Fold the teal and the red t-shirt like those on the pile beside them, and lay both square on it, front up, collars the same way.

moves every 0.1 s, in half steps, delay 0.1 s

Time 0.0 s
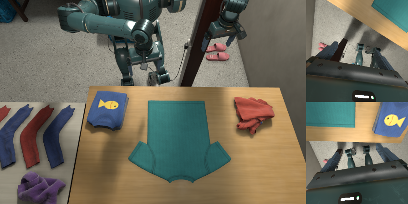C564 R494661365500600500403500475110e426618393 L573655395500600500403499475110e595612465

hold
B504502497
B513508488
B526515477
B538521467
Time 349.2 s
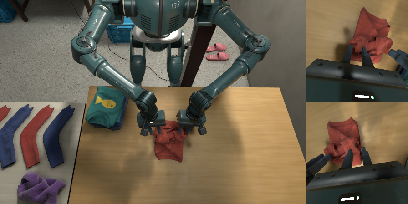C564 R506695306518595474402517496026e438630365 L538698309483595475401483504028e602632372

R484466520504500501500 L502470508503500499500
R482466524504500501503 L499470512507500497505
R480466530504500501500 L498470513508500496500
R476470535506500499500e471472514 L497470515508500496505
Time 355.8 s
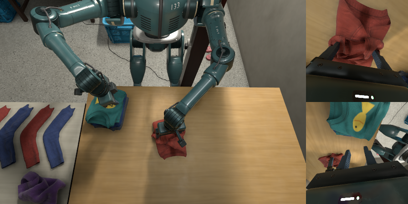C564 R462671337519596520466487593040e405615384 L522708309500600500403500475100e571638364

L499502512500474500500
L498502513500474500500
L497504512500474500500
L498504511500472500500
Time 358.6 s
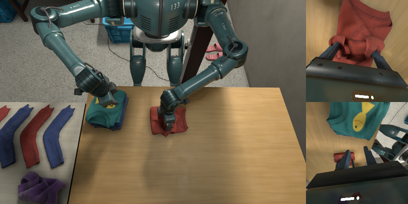C564 R462671337519596520466487593040e405615384 L520708328500600500521500402100e581632365

L497504515500468500500
L498504513500468500500
L498504513500468500500
L497504515500468500500
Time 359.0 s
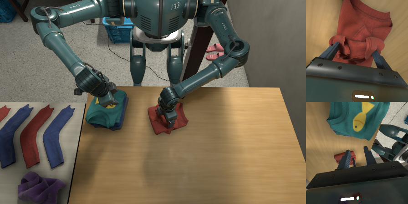C564 R462671337519596520466487593040e405615384 L519708330500600500540500408100e582632366

L497504515500468500500
L497504515500470500500
L498504513500470500500
L498504513500470500500
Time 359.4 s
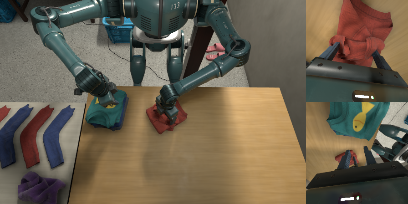C564 R462671337519596520466487593040e405615384 L519708333500600500559500419100e582631366

L498502513500470500500
L498502513500470500500
L498504513501470498500
L498504513501472498500
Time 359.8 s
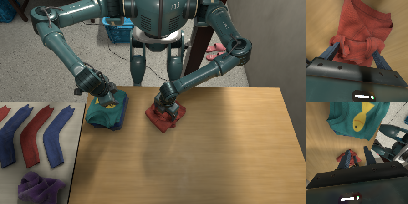C564 R462671337519596520466487593040e405615384 L518708336499600500575500434100e583630366

L498504513498474499500
L498504513498472499500
L498504513500472500500
L498504513500474500500
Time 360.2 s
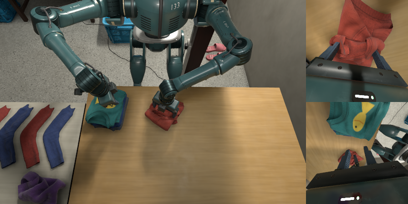C564 R462671337519596520466487593040e405615384 L518708339500600499588500453100e584629366

L499504512501474498500
L499504512501474498500
L498504513500476500500
L499504512500476500500
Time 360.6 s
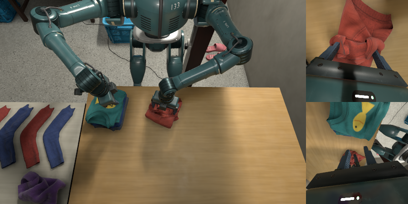C564 R462671337519596520466487593040e405615384 L518708341500600500595500467100e584629366

L498502511501476498500
L498504511501476498500
L498504511500478500500
L499502512500478500500
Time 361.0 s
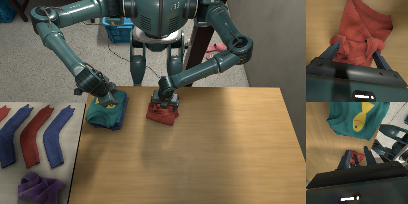C564 R462671337519596520466487593040e405615384 L517708343500600500599500484100e584628366

L500504510500478500500
L499504509501480498500
L500504507501486498500
L499504504
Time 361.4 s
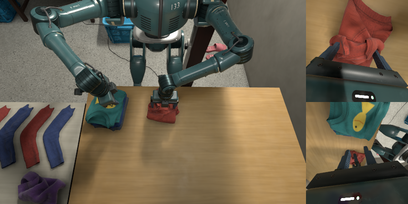C564 R462671337519596520466487593040e405615384 L517708345500600500600500498100e584627367

hold
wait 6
R501500498502502501500 L501496503
R503500499 L501486503
R506502499500504500500 L500482500
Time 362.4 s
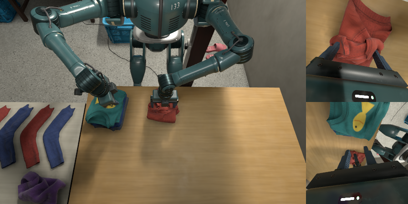C564 R462671337519596521467486593040e406615384 L517707345500600500600500499100e584627367

R507504500501504498500 L500480500
R507504500503504499500 L500478500
R507502500502504501500 L500476500502500501497
R508502498502506501500 L500478500502500501496
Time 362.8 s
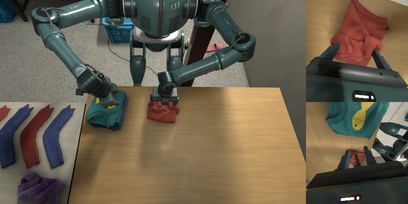C564 R464672337520596521470485594040e406616384 L517703345500600500600500500100e584625367

R508504498501506498500 L501480498500504500495
R508506498501506498500 L504480498499514502500
R511506498501506498500 L505478496497522505494
R514506497501506498500 L509478494496528507500
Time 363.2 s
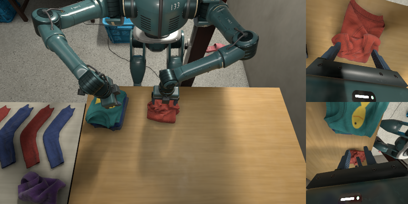C564 R466673336521595521474485595040e407616383 L518699345499600500600501493090e586623368

R514508497501508498500 L513478492497530505493
R514508497501508498500 L516480491497530505500
R514510497501508498500 L519480489494530506493
R517510497500508500500 L523480487494530506500
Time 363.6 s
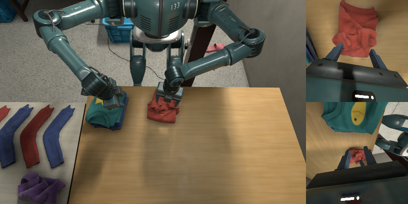C564 R469675336524595521480484597040e408617382 L521693343494600497595505468074e593622370

R517510497500506500500 L522480486497530505493
R517510497501506498500 L522484486497532505500
R518512495501508498500 L520488485496532507493
R519512496501508498500e510500492 L517492485496532507500
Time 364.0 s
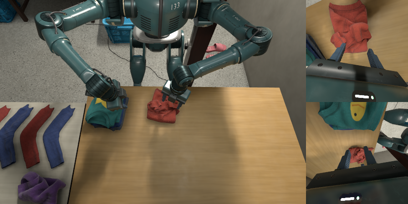C564 R472676335525595520484484597040e410617381 L525690340489599495586507449063e598622372

R519512496501508498500e510500492 L513494485496532507500
R519512496501508498500e509500494 L509496487498532506500
R519514496501508498500 L505500489500534507495
R521512495501508498500 L505500489502534508500
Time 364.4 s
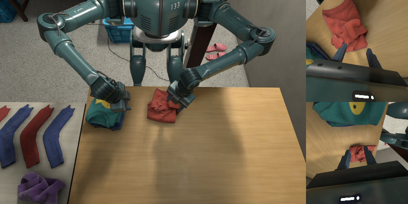C564 R477679334528594519489483598040e412618379 L528689337483599497571510430056e602624374

R522512496501508498500 L506500487502534508500
R521512497499506497500 L506502487502534508500
R521512497499506497500 L505502489502534508496
R522512496501508498500 L504502491502534508500
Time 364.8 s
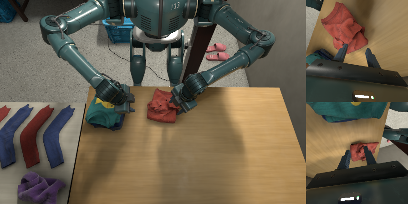C564 R481682333530594518494483598040e414619377 L529689334477597503550515414051e604628374

R522514496501508498500 L503500488500532507500
R522514496501506498500 L503502488501532506500
R522514496501506498500 L503502488501530506496
R522512496501506498500 L503504488502530508500
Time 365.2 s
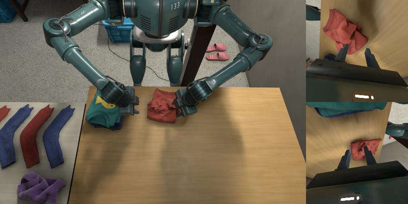C564 R486685332532593517499482598040e416620375 L529689332473596510527517405047e603631373

R519512496501506498500 L503504488502528508500
R519512496501506498500 L502504489501528506500
R519512496501506498500 L502504489501526506496
R519512496501506498500 L502504489501524506500
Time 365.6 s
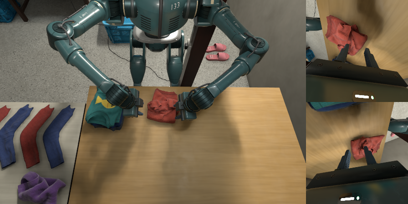C564 R490687331534593517504481598040e419622374 L530690329471594517505519402043e601634372

R519512496 L502504489501524506500
R517510497498504499500 L500504490501524506500
R517510497498504499500 L500504490501522506497
R516510498501506498500 L501506491499518504500
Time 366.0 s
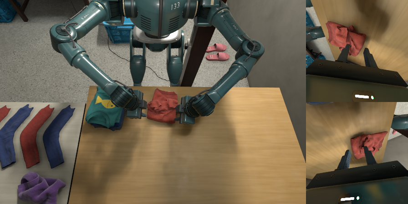C564 R495690330535592515507481598040e422623372 L530691327470593523485520403040e597637370

R514510497 L502506494501516503500
R508506498 L501504496501510503500
hold
hold
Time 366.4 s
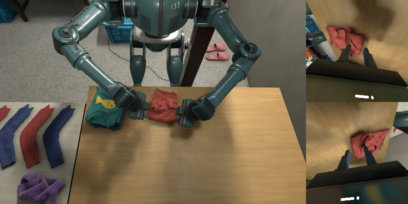C564 R497691330536592515509480598040e423624371 L530692326471592526477520405040e595638369

hold
R503506499 L498506499
R506512499 L497512501
R507516500499500497500 L497518501
R507518500 L497518501
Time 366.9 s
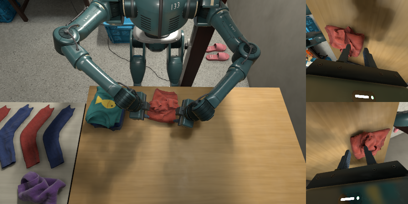C564 R497693330536592515509480598040e424625371 L530693326470592526477519405040e595638369

R509520501 L496520499501500503500
R509522501e507506497 L494522501
R507524500499500497500e507504497 L494524501e494506498
R507524500e504510498 L494524501
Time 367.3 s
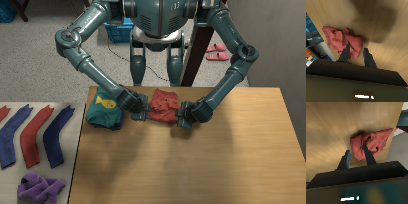C564 R499697330537592515509480598040e425627370 L529697326469592526477519405040e594641369

R506524499 L497524501501500503500
R504526501498500499500 L500526500
R503526502 L500524500
R502524501 L496524502
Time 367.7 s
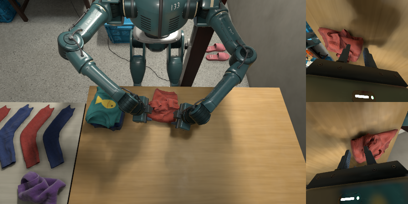C564 R500702330539591515508481598040e426630369 L529702326468591526477520405040e594643369

R502522501 L498522503
R502520501 L499520502
R501516503 L499518502
R501514503 L499514502
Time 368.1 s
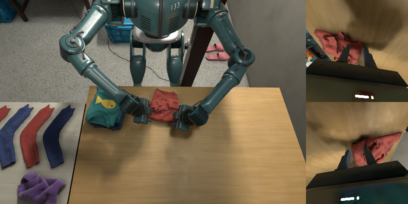C564 R501708331539591514508481598040e426633369 L528708326468591526477520405040e593646369

R501510503 L499508502
hold
hold
hold
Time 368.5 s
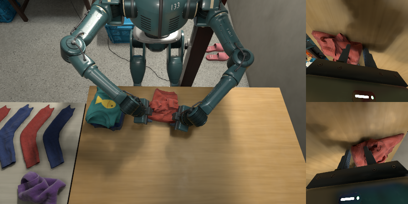C564 R501709331539591514508481598040e426633369 L528709327468591526477519405040e593647369

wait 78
R500498500
R500494500 L500496500
R500490500 L500490500
R500486500 L501488498
R500486500503500499497 L501488498
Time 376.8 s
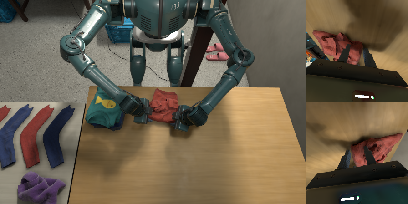C564 R501708331539591514508481598040e426633369 L528708327468591526477519405040e593646369

R500490500 L500490500500498500500
R501494498500500500497 L500494500500498500497
R501496496
R499498494500500500496 L501498498500500500496
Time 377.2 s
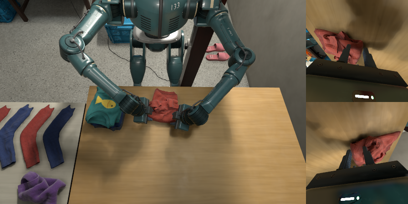C564 R501706331539591515508480598034e426632369 L528706326468591526478519404037e594645369

R499500494
R499500494 L499500497
R499504497 L499504497
R501508498 L500508500
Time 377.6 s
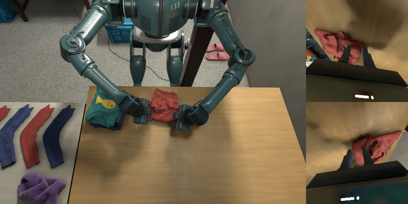C564 R501705330539591515508480598030e426632369 L528706326468591526478519404034e593645369

R500512500 L499510502
R500514500 L500512500
R500516500 L500514500
R500514500 L500514500
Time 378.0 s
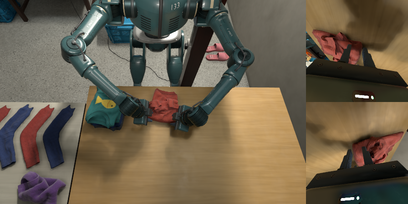C564 R501708329539591515508480598030e427633368 L528708326468591526478519405034e593646369

R500508500
R500504500
hold
hold
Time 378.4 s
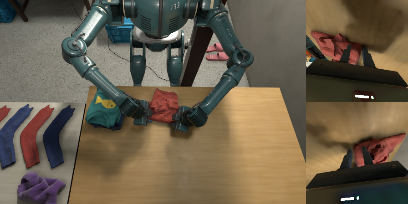C564 R501710329539591515508480598030e427634368 L528710326468591526478519404034e593647369

hold
hold
hold
L500502500
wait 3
R502506501 L499506502
R502512501 L499512502
R502514501 L499514502
